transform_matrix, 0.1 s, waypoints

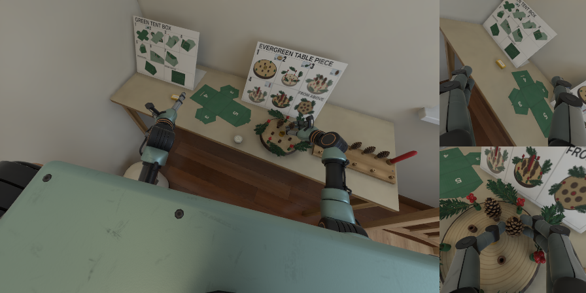R 636 -219 74, 67 42 -61, 57 -82 5, 23, tips 0 -19 144, 12 19 145, -12 23 146. L 512 331 212, 86 34 -38, 49 -73 47, 126, tips 0 75 145, 12 -74 147, -12 -74 147. Base. Camera 109 16 735, 45 11 -89, 24 -97 0
right matrix: 0.483 0.565 0.669 0.636 0.380 -0.823 0.421 -0.219 0.789 0.051 -0.613 0.074; gripper: 0.023; thumb: 0.000 -0.019 0.144; index: 0.012 0.019 0.145; middle: -0.012 0.023 0.146
left matrix: 0.117 0.491 0.863 0.512 0.594 -0.731 0.336 0.331 0.796 0.473 -0.377 0.212; gripper: 0.126; thumb: 0.000 0.075 0.145; index: 0.012 -0.074 0.147; middle: -0.012 -0.074 0.147
base: 0.000 0.000 0.000

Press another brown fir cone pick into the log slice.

right matrix: 0.493 0.566 0.661 0.636 0.380 -0.823 0.422 -0.220 0.783 0.043 -0.621 0.076; gripper: 0.008; thumb: 0.000 -0.010 0.141; index: 0.012 0.012 0.144; middle: -0.012 0.015 0.144
left matrix: 0.119 0.493 0.862 0.515 0.592 -0.732 0.336 0.330 0.797 0.471 -0.379 0.210
base: 0.000 0.000 0.001
